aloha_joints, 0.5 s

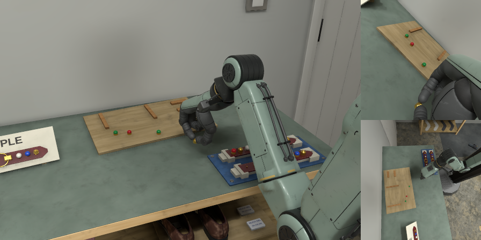R joints 17 10 126 9 -99 -10, 564 -95 908, 1 0 -100, 100 -4 2, 0, tips 22 41 129, 24 67 131, 8 52 84, -13 49 74. Torso joints 598. Base. Camera -10 431 1393, 68 -56 -48, -64 -77 -1
[0.296, 0.172, 2.195, 0.154, -1.720, -0.178, 0.00, 0.022, 0.041, 0.129, 0.024, 0.067, 0.131, 0.008, 0.052, 0.084, -0.013, 0.049, 0.074, 0.598, 0.000, 0.000, 0.000]

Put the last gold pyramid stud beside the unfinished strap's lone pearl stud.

[0.570, 0.020, 2.369, 0.298, -1.794, -0.346, 0.00, 0.022, 0.043, 0.128, 0.025, 0.065, 0.130, 0.008, 0.052, 0.084, -0.013, 0.049, 0.075, 0.599, 0.000, 0.000, 0.000]
